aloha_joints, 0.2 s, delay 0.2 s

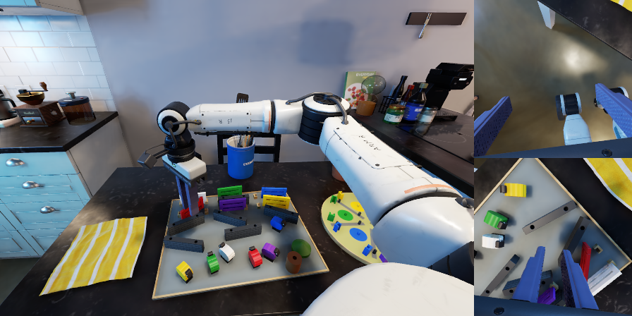R joints 100 41 -99 87 -82 88 -48, 517 -227 128, -1 0 -100, 100 6 -1, 25. L joints 104 49 -88 115 104 -98 67, 396 194 200, 0 0 -100, 0 -100 0, 128. Torso joints 303. Base. Head -42 31. Camera 137 -60 526, 64 -57 -51, -67 -74 0
[1.822, 0.847, -1.529, 2.000, 1.819, -1.708, 1.174, 1.00, 1.738, 0.711, -1.725, 1.518, -1.435, 1.534, -0.832, 0.20, 0.303, 0.000, 0.000, 0.000, -0.734, 0.540]

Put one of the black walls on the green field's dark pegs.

[1.820, 0.848, -1.530, 2.000, 1.818, -1.707, 1.173, 1.00, 1.658, 0.646, -1.776, 1.343, -1.471, 1.435, -0.648, 0.20, 0.304, 0.000, 0.000, 0.000, -0.734, 0.540]
